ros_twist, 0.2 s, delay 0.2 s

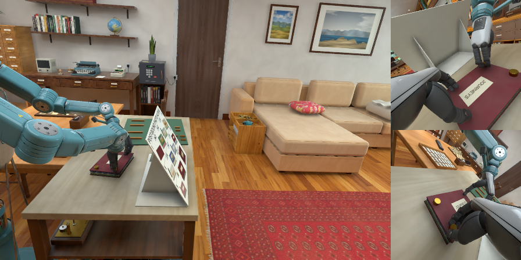R 493 -150 841, 0 -2 -100, 25 97 -2, 9, tips 15 34 124, 24 57 125, 7 59 125. L 552 -7 842, -21 -27 -94, -66 74 -6, 59, tips 18 -10 124, 21 -83 125, 5 -84 125. Base. Camera 293 -1109 1388, 49 79 -36, 86 -51 6

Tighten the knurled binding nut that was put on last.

right_twist: {linear: {x: 0.001, y: 0.002, z: 0.000}, angular: {x: 0.00, y: 0.00, z: -1.56}}
right_gripper: {position: 0.000}
right_thumb: {thumb_x: 0.000, thumb_y: 0.000, thumb_z: 0.000}
right_index: {index_x: 0.000, index_y: 0.000, index_z: 0.000}
right_middle: {middle_x: 0.000, middle_y: 0.000, middle_z: 0.000}
left_twist: {linear: {x: 0.000, y: 0.000, z: 0.000}, angular: {x: 0.00, y: 0.00, z: 0.00}}
left_gripper: {position: 0.059}
left_thumb: {thumb_x: 0.000, thumb_y: 0.000, thumb_z: 0.000}
left_index: {index_x: 0.000, index_y: 0.000, index_z: 0.000}
left_middle: {middle_x: 0.000, middle_y: 0.000, middle_z: 0.000}
cmd_vel: {linear: {x: 0.000, y: 0.000}, angular: {z: 0.00}}
